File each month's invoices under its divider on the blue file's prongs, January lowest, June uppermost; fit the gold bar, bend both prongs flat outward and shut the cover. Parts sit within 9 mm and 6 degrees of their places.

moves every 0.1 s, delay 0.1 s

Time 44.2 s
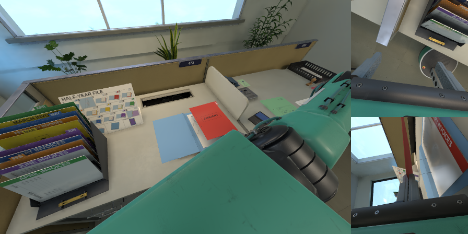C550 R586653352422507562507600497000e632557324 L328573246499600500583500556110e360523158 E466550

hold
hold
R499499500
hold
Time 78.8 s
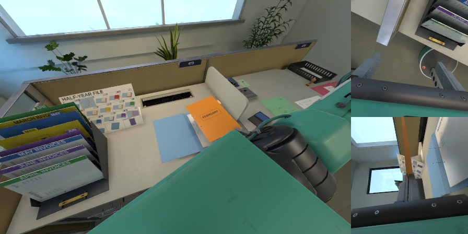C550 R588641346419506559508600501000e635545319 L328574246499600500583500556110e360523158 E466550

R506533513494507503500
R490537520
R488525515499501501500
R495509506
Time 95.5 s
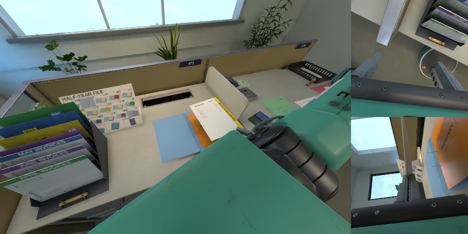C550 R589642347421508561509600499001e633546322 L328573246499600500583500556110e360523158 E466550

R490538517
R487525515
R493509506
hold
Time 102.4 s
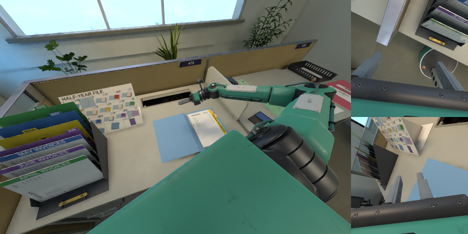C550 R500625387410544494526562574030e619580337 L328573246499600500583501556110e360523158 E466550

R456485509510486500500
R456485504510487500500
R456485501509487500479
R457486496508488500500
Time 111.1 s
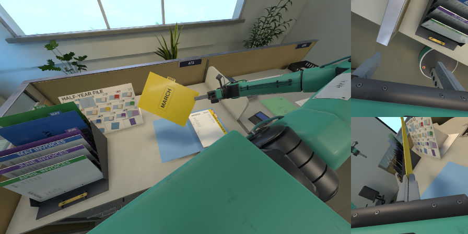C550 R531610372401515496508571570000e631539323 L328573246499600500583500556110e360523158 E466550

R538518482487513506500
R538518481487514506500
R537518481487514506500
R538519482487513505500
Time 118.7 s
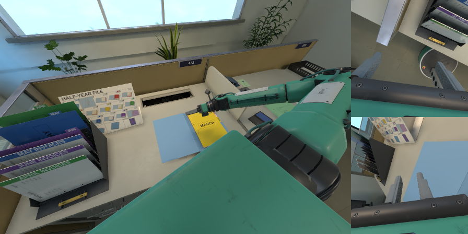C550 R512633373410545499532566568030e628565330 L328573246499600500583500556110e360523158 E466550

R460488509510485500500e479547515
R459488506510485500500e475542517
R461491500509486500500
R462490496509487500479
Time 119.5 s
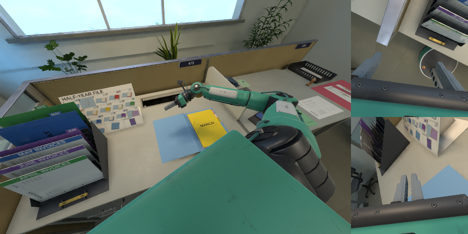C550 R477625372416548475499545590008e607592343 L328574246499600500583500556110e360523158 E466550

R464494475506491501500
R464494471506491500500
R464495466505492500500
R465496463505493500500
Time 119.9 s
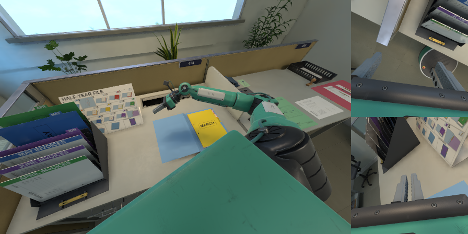C550 R462624360419550469487537592008e595598348 L328574246499600500583500556110e360523158 E466550

R466497460504493500500
R465496458504494500500
R465497456504494500500
R466497456504494501500
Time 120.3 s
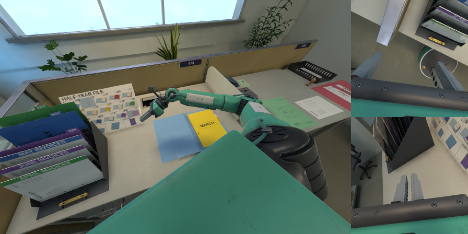C550 R449623345422552465480532593008e581603352 L328574246499600500583500556110e361523158 E466550

R466497456504494501500
R466497456504494500500
R465497456504494500500
R466498457504494500500
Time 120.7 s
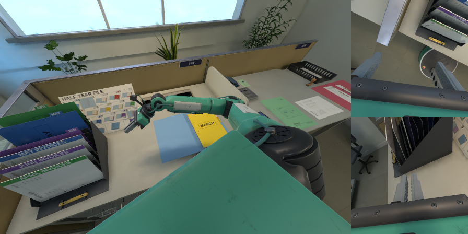C550 R434622327425554462472526592008e564608355 L328574246499600500583500556110e361523158 E466550

R466499458504494500500
R467501459503494500500e452506498
R467512466502496501500e457509494
R469524475501498501500e465515488
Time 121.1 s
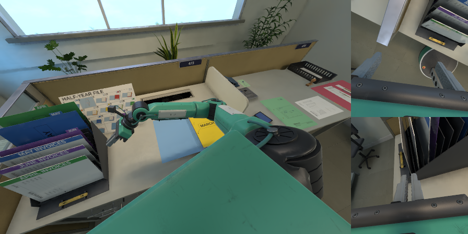C550 R419623310429556458464522591008e545611354 L328574246499600500583500556110e361524158 E466550

R480522485
R493509494
hold
hold
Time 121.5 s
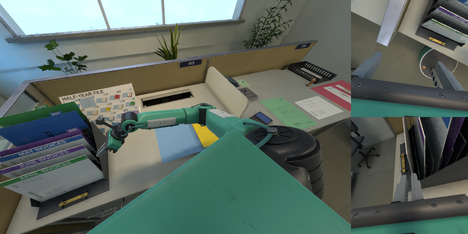C550 R411630305429556457463521590008e539615351 L328574246499600500583500556110e361523158 E466550

hold
hold
R491502496501500500500
R481505491
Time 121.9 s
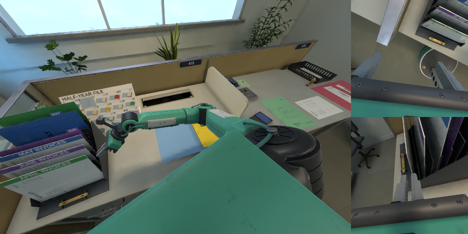C550 R410630304429556458463521590008e538615351 L328574246499600500583500556110e361524158 E466550

R478507489
R481507490
R483506490
R484505491
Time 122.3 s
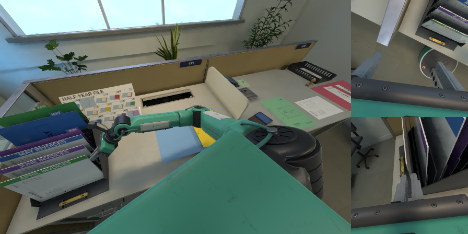C550 R402633301429557458463521590008e529617347 L328574246499600500583500556110e361523158 E466550

R490502494
hold
hold
hold
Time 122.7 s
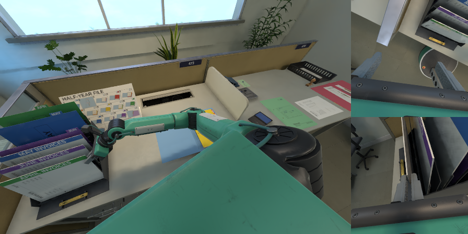C550 R398635299429557458463521590008e526618346 L328574246499600500583500556110e361523158 E466550

R501499500500500500492
hold
hold
hold
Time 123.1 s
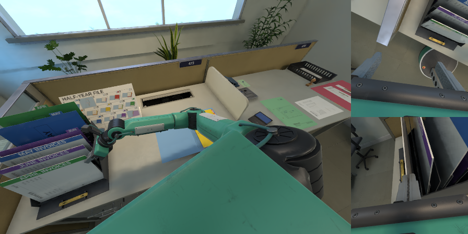C550 R398635299429557458463521591001e526618346 L328574246499600500583500556110e361523158 E466550

hold
hold
R500476504
R498453508
R496440511
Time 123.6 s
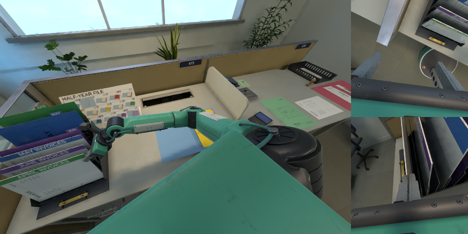C550 R397625301429557458463520591001e524613349 L328574246499600500583500556110e361523158 E466550

R498443511
R507450513
R519461515
R535476519
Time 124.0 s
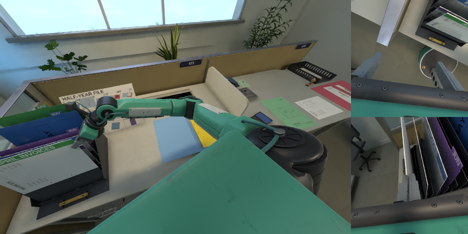C550 R400605306429557458463521591001e523604355 L328574246499600500583500556110e361524158 E466550

R547486522
R554492523
R555494523
R554494523
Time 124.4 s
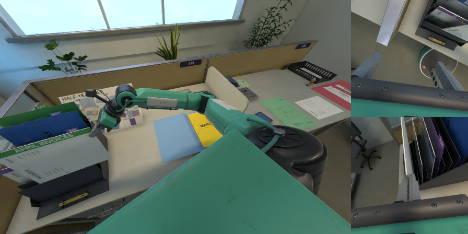C550 R420601315429557458463520591001e544602359 L328574246499600500583500556110e361524158 E466550

R554494523e558491503
R554494523e559489500
R554493524e559488496
R554494523
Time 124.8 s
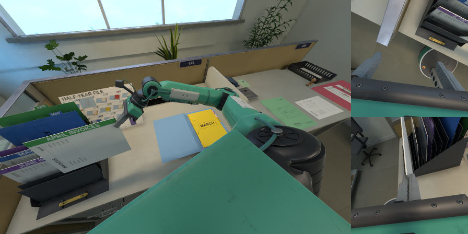C550 R442598325429557458463521591001e569597359 L328574246499600500583500556110e361524158 E466550

R554494523
R555494523
R554494523500501501500
R552497521498502501500
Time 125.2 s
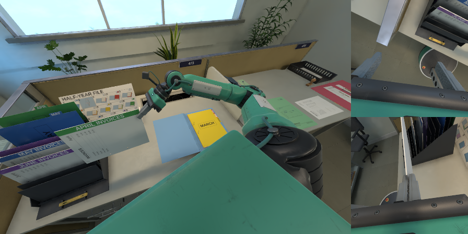C550 R464596335429557458463520591001e593590353 L328574246499600500583500556110e361524158 E466550

R550500517496504502500
R546506511493508504500
R542511505490512505500
R540514501488513505500
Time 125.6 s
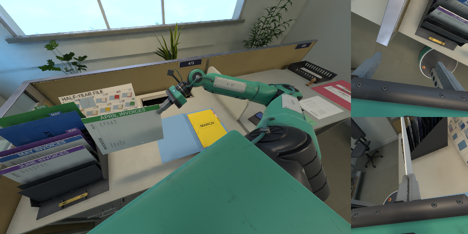C550 R485599339421547462474530592001e616578340 L328574246499600500583500556110e360524158 E466550

R540514500487513506500
R539514500487513506500
R539515500487514505500e519437477
R539515500487514505500e513447479
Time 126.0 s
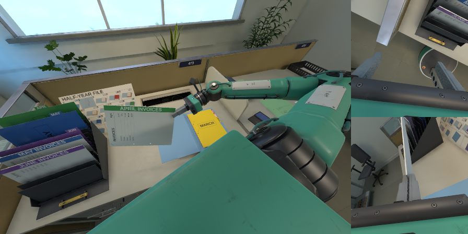C550 R499605340412535469487544589001e630552328 L328574246499600500583500556110e360523158 E466550

R540514501487514505500e509462480
R540515501487514505500e506472483
R540514501487514506500
R540514501487514506500
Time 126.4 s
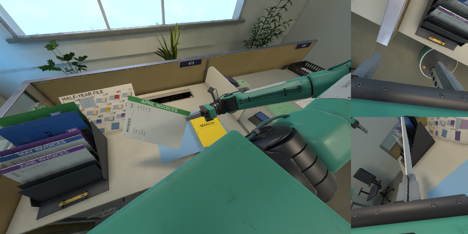C550 R516611341404523484501559580001e633538320 L328573246499600500583500556110e360523158 E466550

R539514501487514506500
R539515501487513506500
R539515501487513506500
R540515501487513505500
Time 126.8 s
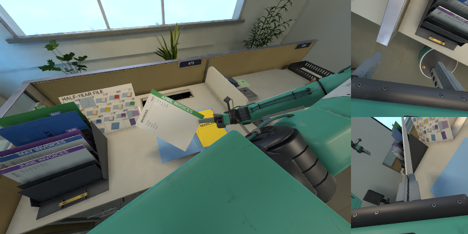C550 R532617342401513500510574566001e634535316 L328573246499600500583500556110e360523158 E466550

R540515501487514505500
R540516501487514506500
R540516501487514506500
R540516501487513506500
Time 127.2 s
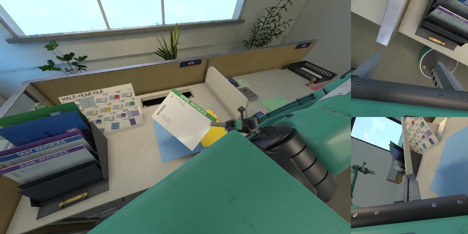C550 R549624343402507519516586548001e634534316 L328573246499600500583500556110e360523158 E466550

R540516501487513506500
R540516501487513506500
R541516501488514506500
R541516501487514506500
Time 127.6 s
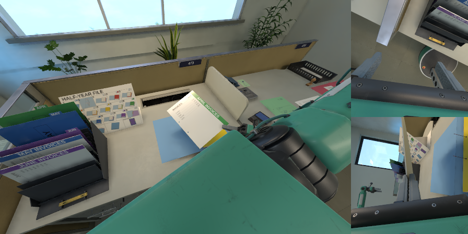C550 R566631344407504538516595528001e634538318 L328573246499600500583500556110e360523158 E466550

R541517501487514506500
R541517501487513506500
R539518501488513506500
R533520504489512506500
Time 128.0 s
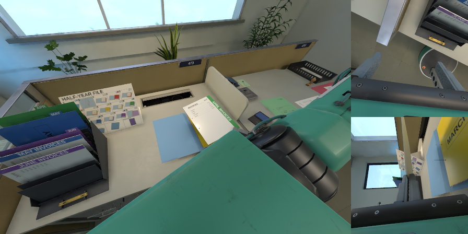C550 R584638344416506554511599507001e634543321 L328573246499600500583500556110e360523158 E466550

R524524508490510505500
R505532515494506503500
R490536520497503502500
R487524516
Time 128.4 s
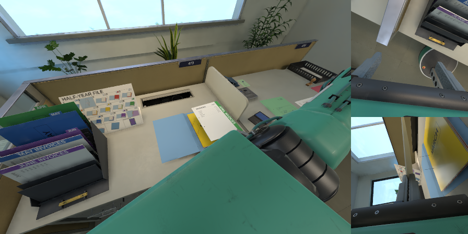C550 R588651350422508562507600496001e632555324 L328573246499600500583500556110e360523158 E466550

R494508506
hold
R500499498501500500500
hold
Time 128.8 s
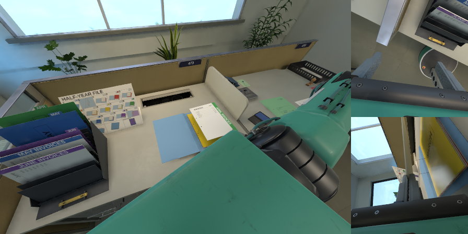C550 R586653352422508562507600496001e632557325 L328573246499600500583500556110e360523158 E466550

hold
hold
hold
R500498499
hold
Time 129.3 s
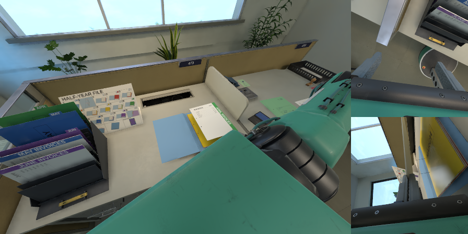C550 R586653352422508562507600496001e632557325 L328573246499600500583500556110e360523158 E466550

hold
R500499499
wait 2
R495503499501499501500
R491508499502499502500
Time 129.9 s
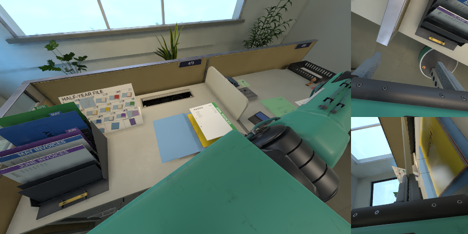C550 R586654352422508562507600496001e632558325 L328573246499600500583500556110e360523158 E466550

R493510500
R498510499
R500510499
R500510499
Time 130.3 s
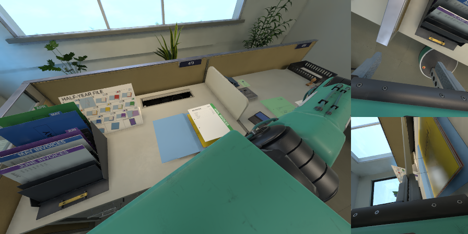C550 R584658352421506562506600497001e631563326 L328573246499600500583500556110e360523158 E466550

R500510499
R500509498499500500500
R498506496494501500500
R497501495489502500500
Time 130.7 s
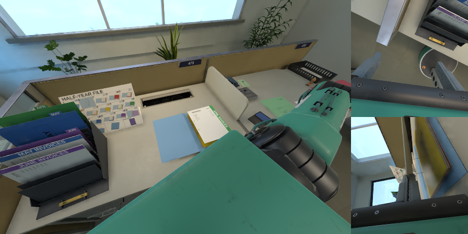C550 R583663351422510562506599491001e630566327 L328573246499600500583500556110e360523158 E466550

R498498496491502500500
R499498498496501500529
hold
hold
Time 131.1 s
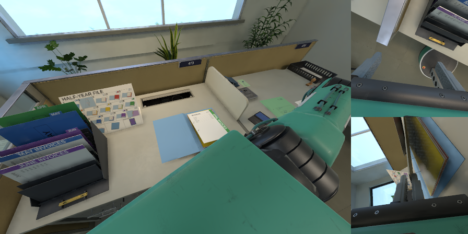C550 R583662351423514562506599485030e631563326 L328573246499600500583500556110e360523158 E466550

hold
R501500499500500499500
R500503499496499493500
R500506500492499487500
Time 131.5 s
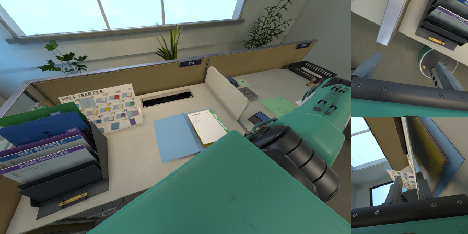C550 R583663351423519561510598483030e631561326 L328573246499600500583501556110e360523158 E466550

R500508500491499484500
R500508499491499484500
R500508499490498484500
R501508499490499484500
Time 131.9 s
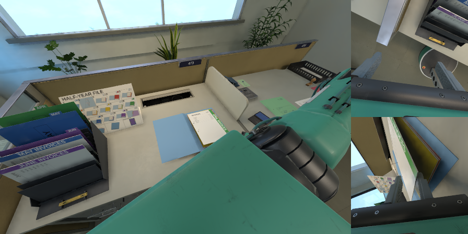C550 R582667351431547555535588469030e633551323 L328573246499600500583500556110e360523158 E466550

R501508499490499483500
R503507497490499484500
R511503491494499490500
R519496484e502489494
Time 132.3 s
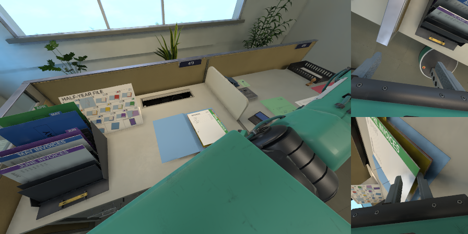C550 R584670350440564549550577460030e634544321 L328573246499600500583500556110e360523158 E466550

R522478482e503476487
R519462485e501460483
R511469490
hold
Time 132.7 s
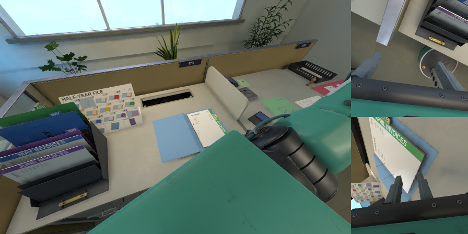C550 R592659344441564549550577460030e634532316 L328573246499600500583500556110e360523159 E466550

hold
hold
hold
R501499499
